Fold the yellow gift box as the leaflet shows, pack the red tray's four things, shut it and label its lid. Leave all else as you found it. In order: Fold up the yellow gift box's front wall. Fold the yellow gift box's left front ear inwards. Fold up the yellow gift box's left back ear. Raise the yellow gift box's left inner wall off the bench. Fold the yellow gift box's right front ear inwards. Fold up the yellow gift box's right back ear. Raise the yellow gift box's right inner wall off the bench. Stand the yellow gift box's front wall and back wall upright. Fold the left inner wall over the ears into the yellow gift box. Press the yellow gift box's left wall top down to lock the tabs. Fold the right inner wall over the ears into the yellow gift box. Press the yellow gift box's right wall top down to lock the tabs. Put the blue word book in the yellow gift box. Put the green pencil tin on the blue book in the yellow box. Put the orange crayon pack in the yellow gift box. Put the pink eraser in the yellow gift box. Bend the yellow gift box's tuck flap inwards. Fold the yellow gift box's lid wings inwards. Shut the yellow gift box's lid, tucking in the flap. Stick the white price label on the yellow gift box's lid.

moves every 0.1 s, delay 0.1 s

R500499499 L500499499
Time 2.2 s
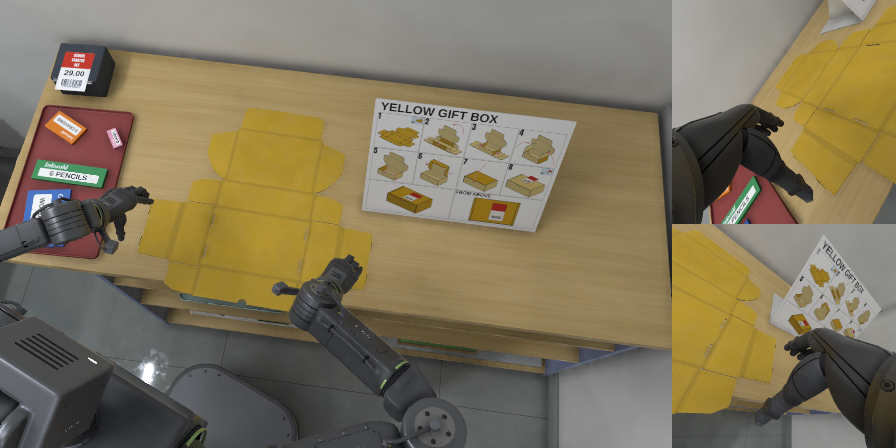C569 R499791326500600500549500587081t513490603i518589604m503590605r489590602l476588586e535726250 L393788361500600500451500413081t513510603i518411604m503410605r489410602l476412586e311762319

R500497499 L500496499
R500490499e500491500 L500490499e500491501
R500481499e500482500 L499481499e500482500
R500474499e500475501 L499475499e500475500
R499474499e500474501 L499474498e500474499
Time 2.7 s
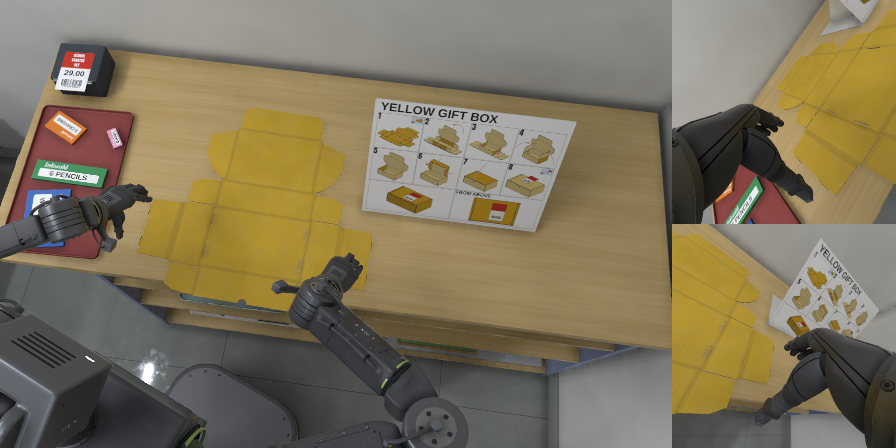C569 R499786326500600500549500587081t513490603i518589604m503590605r489590602l476588586e535722249 L393783361500600500451500413081t513510603i518411604m503410605r489410602l476412586e310758319

R499480499e500480501 L500480498e501480500
Re500488501 L500489499
R500496499
hold
hold
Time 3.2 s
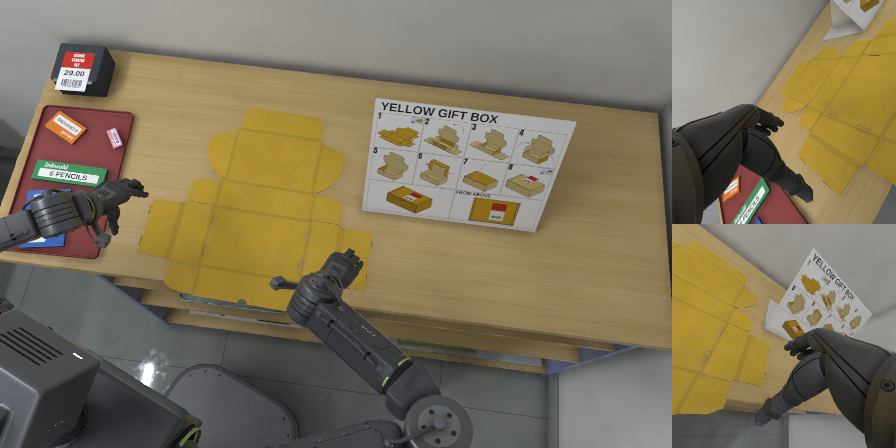C569 R499781326500600500549500587081t513490603i518589604m503590605r489590602l476588586e535717250 L393779361500600500451500413081t513510603i518411604m503410605r489410602l476412586e311752319

hold
hold
B501496508
B504488524
B507479542
B509472556
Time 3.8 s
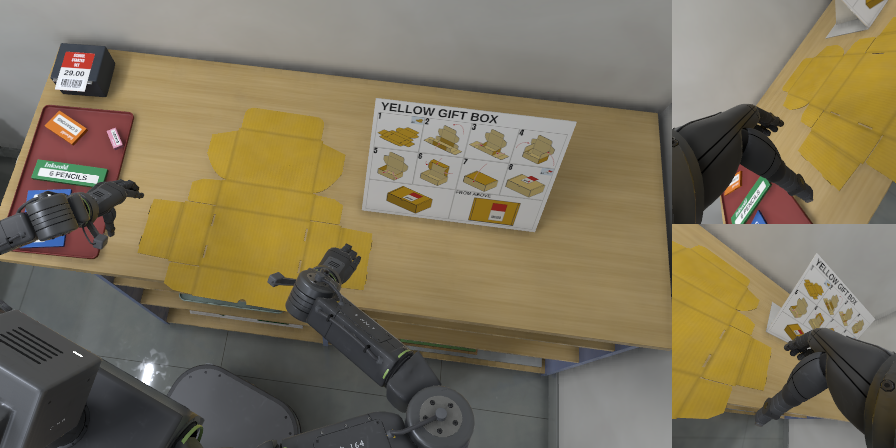C569 R498781330500600500545500589081t513490603i518589604m503590605r489590602l476588586e537717253 L390779360500600500455500411081t513510603i518411604m503410605r489410602l476412586e310752316

B511468565
B512467568
B511468565
B509472557
B507479543
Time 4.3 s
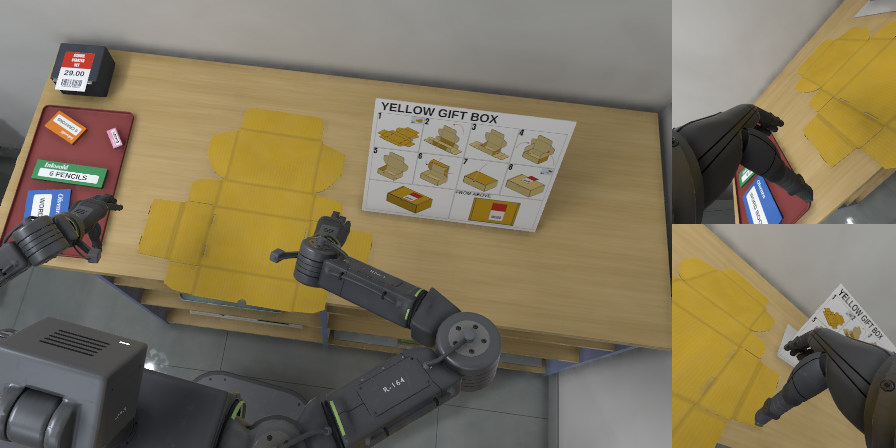C569 R494781346500600500524500597081t513490603i518589604m503590605r489590602l476588586e548717279 L382779352500600500476500403081t513510603i518411604m503410605r489410602l476412586e313752291

B504488525
hold
hold
hold
hold
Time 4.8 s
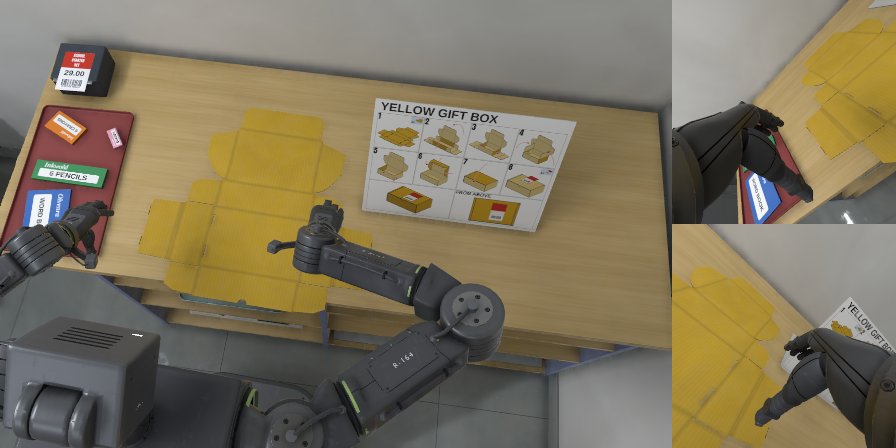C569 R492781351500600500518500598081t513490603i518589604m503590605r489590602l476588586e551717290 L380779349500600500482500402081t513510603i518411604m503410605r489410602l476412586e316752282

hold
hold
hold
Li499500500m500510501r500506501l500501500
Li497500500m500537490r500528499l501515506
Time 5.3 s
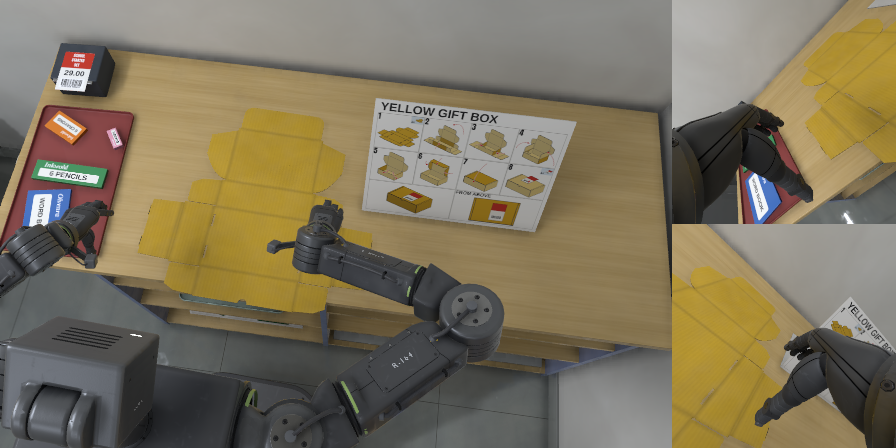C569 R492781351500600500518500598081t513490603i518589604m503590605r489590602l476588586e551717290 L380779349500600500482500402081t513510603i518411604m503411605r489410602l476412586e316752282

Li496500500m501549470r501552479l504541500
Li496500500m502537462r502548457l506553479
Lm502517470r500527459l504537462
Lm501504487r500504475l501514466
Lm500502494r501500491l501501484
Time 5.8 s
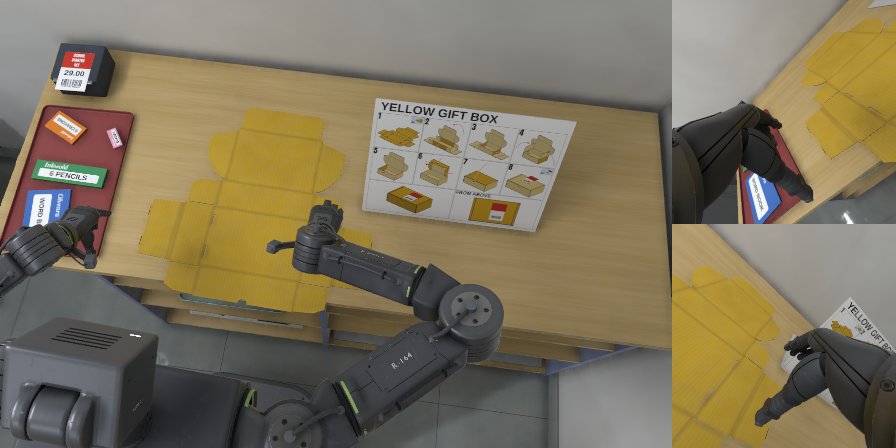C569 R492781351500600500518500598081t513490603i518589604m503590605r489590602l476588586e551717290 L380779349500600500482500402061t513510603i513412604m505462567r491467562l482468561e316752282

Lm500501496r500500496
L501501499r501500498l501500498
L505508498500503499500
L515521497501507497500e511520491
L528537493502513494500l500500499e521536481
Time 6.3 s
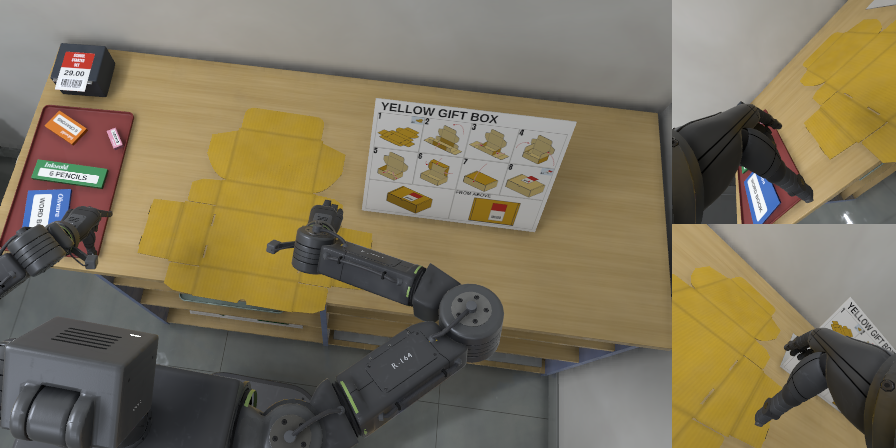C569 R492781351500600500518500598081t513490603i518589604m503590605r489590602l476588586e551717290 L380780349500600500481500402060t513511603i513412604m505464563r492466556l482467552e316753282

L545553487504518492500l500500499e534551471
L561564479507522491500e546557460
L578566470511525490500e559558451
L591561461515526490500e568553444
L598548455518525490500e574544441
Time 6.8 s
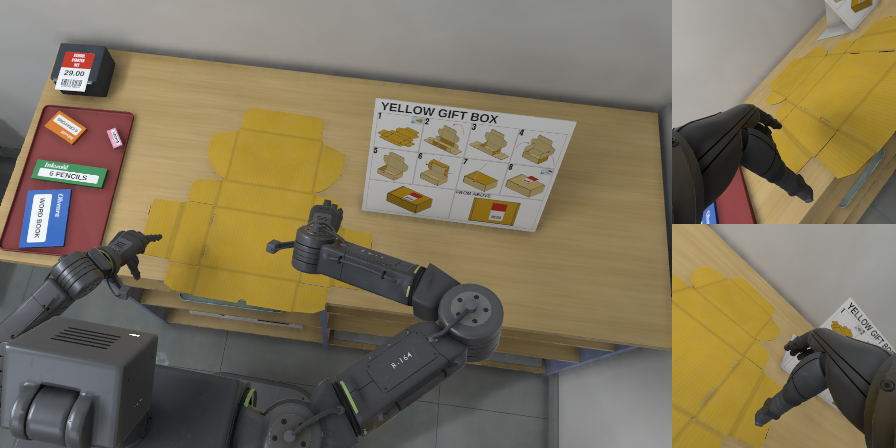C569 R492781351500600500518500598081t513490603i518589604m503590605r489590602l476588586e551717290 L402803343512599506455511411060t513511603i513412604m505464563r492466556l482467551e330771270

L598532454520522491500e573533444
L590516458520517492500e567521451
L573504466518513494500e554512462
L550498477513508495500e538506474
L527497487e521502486
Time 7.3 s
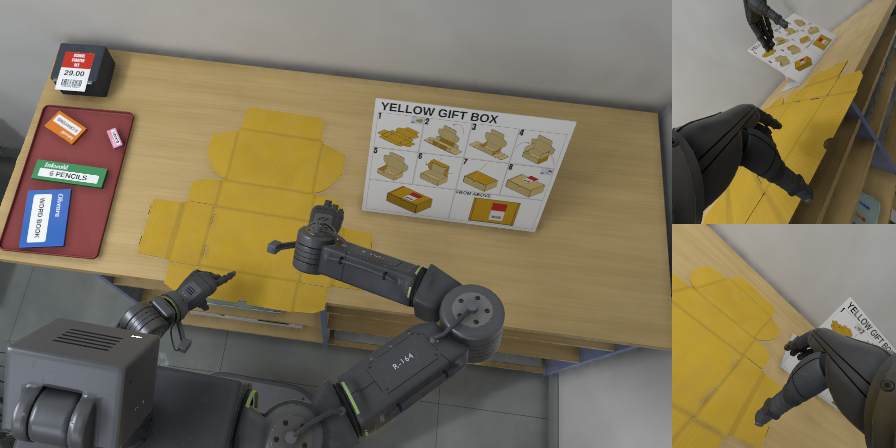C569 R492781351500600500518500598081t513490603i518589604m503590605r489590602l476588586e551717290 L440813326527593527436538433060t513511603i513412604m505464563r492466556l482467551e360785246

L511498494503502498500
hold
hold
hold
hold
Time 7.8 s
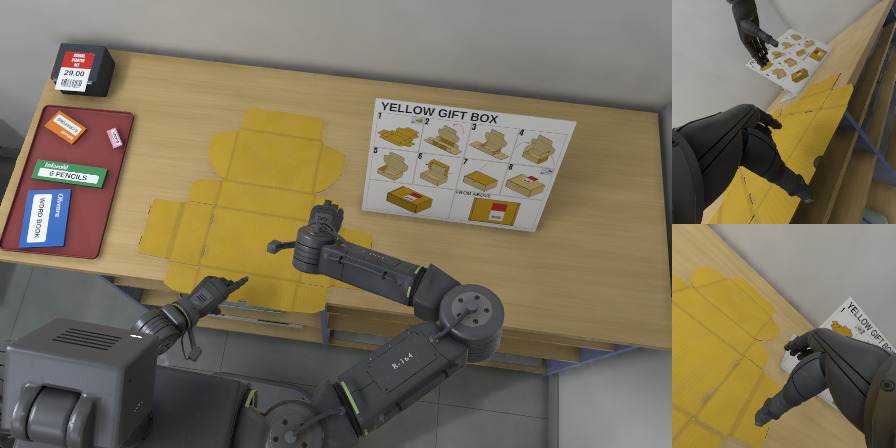C569 R492781351500600500518500598081t513490603i518589604m503590605r489590602l476588586e551717290 L443812325529591529436541435060t513511603i513412604m505464563r492466556l482467551e362785245

hold
hold
L498499499
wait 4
R498500500500499499500
R496503502498495498500e497504504
R492507505496490496500e494509508
